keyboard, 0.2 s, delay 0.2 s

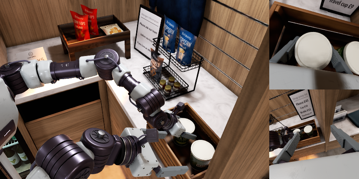R 98 518 334, 81 50 31, 36 0 -93, 104. L 233 785 622, 69 67 28, 38 0 -93, 90. Camera 868, 0 66 75, 100 0 0

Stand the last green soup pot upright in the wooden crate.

L> z14
